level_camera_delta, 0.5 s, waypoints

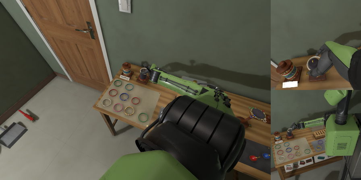R 71 607 627, -54 70 46, 65 0 76, 41, tips 16 8 125, 15 84 125, 7 44 69, -10 41 60. Base. Head -46 54. Camera 735, 0 80 59, 100 0 0

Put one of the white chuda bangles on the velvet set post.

R497500522499507499486t500504500i500497500m500500500r500500500 B500500500 E504501
